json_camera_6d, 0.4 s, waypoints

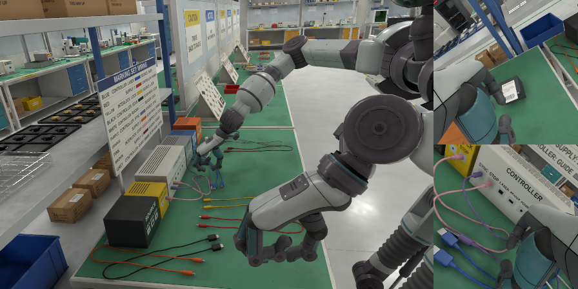R -36 117 1352, 5 91 40, -99 10 -9, 10, tips 24 37 133, 26 80 135, 8 54 93. L 96 185 477, 4 92 40, 100 -6 2, 10, tips 24 -37 133, 26 -80 135, 9 -54 93. Base. Camera 675, -5 -91 -40
{"right": {"position": [-0.036, 0.117, 1.352], "rotation": [0.125, 0.396, -0.910, -0.991, 0.096, -0.094], "gripper": 0.010, "thumb": [0.024, 0.037, 0.133], "index": [0.026, 0.080, 0.135], "middle": [0.008, 0.054, 0.093]}, "left": {"position": [0.096, 0.185, 0.477], "rotation": [-0.040, -0.397, 0.917, 0.998, -0.056, 0.019], "gripper": 0.010, "thumb": [0.024, -0.037, 0.133], "index": [0.026, -0.080, 0.135], "middle": [0.009, -0.054, 0.093]}, "base": [0.000, 0.000, 0.000]}

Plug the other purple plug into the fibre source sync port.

{"right": {"position": [-0.033, 0.129, 1.369], "rotation": [0.122, 0.395, -0.910, -0.991, 0.096, -0.092], "gripper": 0.007, "thumb": [0.024, 0.038, 0.133], "index": [0.026, 0.078, 0.134], "middle": [0.009, 0.054, 0.093]}, "left": {"position": [0.096, 0.186, 0.477], "rotation": [-0.043, -0.404, 0.914, 0.998, -0.058, 0.021], "gripper": 0.009, "thumb": [0.024, -0.037, 0.133], "index": [0.026, -0.080, 0.135], "middle": [0.009, -0.054, 0.093]}, "base": [0.000, 0.000, 0.000]}
